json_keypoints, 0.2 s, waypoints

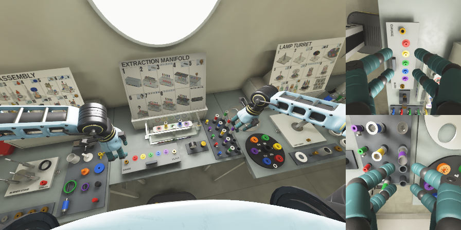R 424 -370 141, -1 0 -100, 11 -99 0, 22, tips 19 -19 131, 19 19 131, -19 19 131, -19 -19 131. L 332 186 205, 0 0 -100, 99 13 0, 31, tips 19 23 131, 19 -23 131, -19 -23 131, -19 23 131. Base. Head -5 55. Camera 125 -7 717, 57 -5 -82, -9 -100 0
{"right": {"points": [424.7, -369.5, 261.0, 421.6, -348.8, 141.0, 426.1, -390.9, 141.0], "thumb": [18.6, -19.2, 131.4], "index": [18.6, 19.4, 131.1], "middle": [-18.6, 18.5, 130.9], "ring": [-18.6, -18.9, 130.9]}, "left": {"points": [331.9, 185.8, 324.5, 356.9, 189.1, 204.5, 306.8, 182.7, 204.5], "thumb": [18.7, 23.4, 130.8], "index": [18.6, -23.3, 131.0], "middle": [-18.6, -22.7, 131.2], "ring": [-18.6, 22.7, 131.0]}, "base": [0.0, 0.0, 0.000], "head": [-0.089, 0.961]}

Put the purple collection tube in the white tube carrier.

{"right": {"points": [424.9, -368.5, 260.0, 421.9, -347.9, 140.0, 426.4, -389.9, 140.1], "thumb": [18.6, -19.3, 131.4], "index": [18.6, 18.7, 131.1], "middle": [-18.6, 18.4, 131.2], "ring": [-18.6, -18.4, 131.1]}, "left": {"points": [331.4, 185.8, 324.7, 356.4, 188.8, 204.7, 306.5, 182.5, 204.7], "thumb": [18.7, 23.3, 130.8], "index": [18.6, -23.1, 130.9], "middle": [-18.6, -22.8, 131.1], "ring": [-18.6, 22.5, 131.0]}, "base": [-0.2, 0.1, 0.000], "head": [-0.092, 0.960]}
